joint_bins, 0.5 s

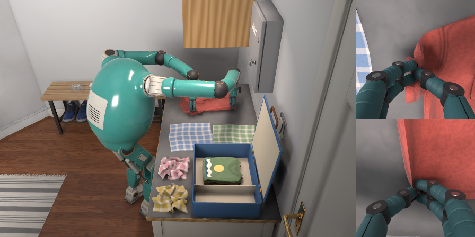R joints 82 78 -66 87 89 -82 -18, 532 -396 31, -2 -4 -100, 70 72 -4, 0, tips 0 -5 145, 12 6 146, -12 6 147. L joints 112 -5 -76 71 -94 85 140, 322 -244 43, -4 -3 -100, 74 67 -5, 0, tips 0 5 146, 12 -7 147, -12 -7 147. Torso joints 420. Base. Camera -849 -1404 1187, 54 60 -59, 72 -69 -4

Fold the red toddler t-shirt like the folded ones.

131 126 127 126 127 123 129 0 128 128 128 128 128 128 128 128 128 129 131 130 130 130 129 127 0 128 128 128 128 128 128 128 128 128 128 128 128 128
